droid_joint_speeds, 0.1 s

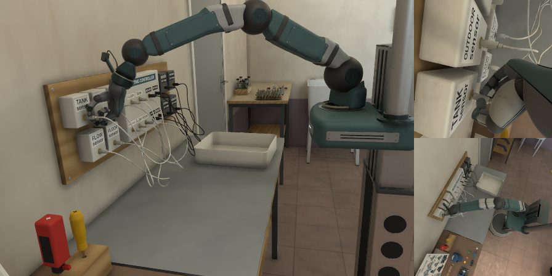R joints -25 51 58 39 145, 772 340 365, 62 67 -42, -2 -52 -86, 0, tips 17 35 106, 18 56 108, 6 45 64. Torso joints 757. Base. Camera 173 1135 566, 28 -92 -28, -96 -28 -5

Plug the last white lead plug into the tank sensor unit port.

[0.01, 0.10, -0.19, 0.10, -0.01, 1.00, 0.005, 0.025, -0.022, 0.010, -0.018, -0.027, 0.000, 0.010, -0.008, 0.000, 0.000, 0.000, 0.00]
